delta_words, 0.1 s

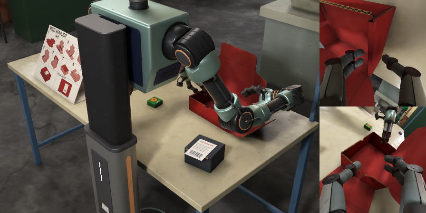R 338 918 1520, -70 43 57, 34 -50 80, 51, tips 0 -35 146, 12 33 147, -12 34 147. L 177 979 1712, 60 80 -8, -56 48 68, 39, tips 0 29 145, 12 -27 146, -12 -28 146. Base. Camera 1048, -1 52 85, 100 3 0

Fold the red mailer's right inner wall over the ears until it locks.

R right 13 up 5 near 18 tipaway 2 ccw 6 tipright 13 close 1t500500500i500500500m500500500 L left 1 up 9 away 2 tipnear 2 cw 2 tipleft 4 open 1t500500499i500499500m500500500 B500500500
